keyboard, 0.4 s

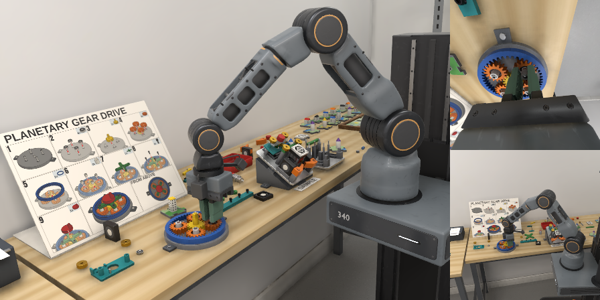R -59 434 915, 0 100 1, 81 0 -59, 13. Base. Camera 482, -2 29 96, 100 7 0

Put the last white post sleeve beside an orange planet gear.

> f7 x7
